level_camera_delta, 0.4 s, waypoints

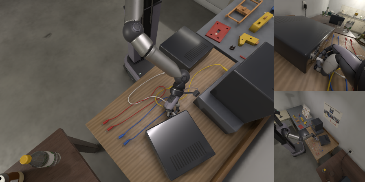R 177 755 193, 32 82 -48, -84 0 -55, 1, tips 12 29 89, 15 48 92, 6 38 53, -9 36 47. Base. Camera 1560, -1 92 40, 100 2 0

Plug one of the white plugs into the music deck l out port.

R494499512500499500507t500494500i500505500m500500500r500499500 B500500500
